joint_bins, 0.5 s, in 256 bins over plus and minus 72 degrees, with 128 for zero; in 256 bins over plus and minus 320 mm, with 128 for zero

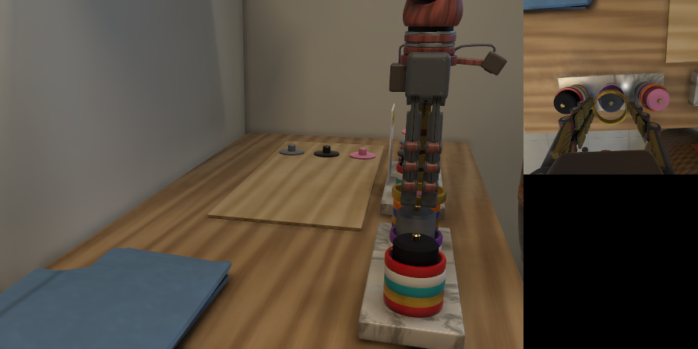R joints -36 9 39 101 0 30 41, 421 287 153, 0 0 -100, -9 -100 0, 71. Torso joints 316. Base. Camera 506 1030 372, 17 -95 -27, -98 -18 -1

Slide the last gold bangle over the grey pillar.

128 131 130 127 128 125 128 120 128 128 128 128
